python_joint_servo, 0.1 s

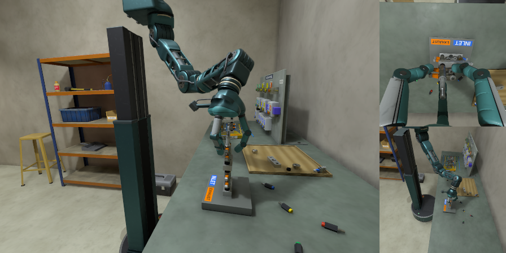R joints 45 41 64 -38 -92 -112, 407 -425 175, 1 1 -100, 50 87 1, 45, tips 0 -31 152, 27 16 153, -27 15 153. Torso joints 829. Base. Camera 412 -929 342, -21 96 -20, 98 21 -3
arm.servo_j([0.793, 0.724, 1.118, -0.657, -1.614, -1.949])
arm.gripper.move(0.045)
arm.move_thumb(0.000, -0.031, 0.152)
arm.move_index(0.027, 0.016, 0.153)
arm.move_middle(-0.027, 0.015, 0.153)
torso.move(0.829)
base.move(0.000, 0.000, 0.000)

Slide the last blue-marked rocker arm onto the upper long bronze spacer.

arm.servo_j([0.793, 0.728, 1.135, -0.657, -1.630, -1.961])
arm.gripper.move(0.046)
arm.move_thumb(0.000, -0.031, 0.153)
